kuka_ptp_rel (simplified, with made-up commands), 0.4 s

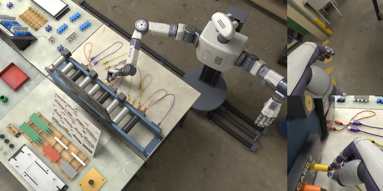R joints 104 70 -118 91 -137 80 -28, 591 -594 52, 57 -19 -80, -31 -95 1, 0, tips 15 38 125, 16 56 126, 6 43 75, -10 40 66, -21 39 59. L joints 129 66 -72 92 91 -110 26, 450 399 417, 0 0 -100, -100 0 0, 96, tips 15 12 123, 21 -106 124, 4 -106 125, -13 -107 122, -28 -104 102. Torso joints 575. Base. Camera 1171 133 1880, -31 -22 -93, -52 85 -3

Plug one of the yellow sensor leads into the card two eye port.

R: PTP_REL {A1 -1.02, A2 -3.51, A3 0.56, A4 -3.83, A5 1.93, A6 2.21, A7 2.04}
R: SET_thumb({thumb_x 1.0, thumb_y 11.4, thumb_z -3.6})
R: SET_index({index_x 2.1, index_y -11.1, index_z -4.2})
R: SET_middle({middle_x 0.0, middle_y 0.0, middle_z -3.1})
R: SET_ring({ring_x 0.1, ring_y -0.6, ring_z -2.8})
R: SET_little({little_x -0.3, little_y 0.0, little_z -3.0})
L: PTP_REL {A1 -0.12, A2 -0.10, A3 -0.08, A4 -0.16, A5 -0.08, A6 0.12, A7 -0.08}
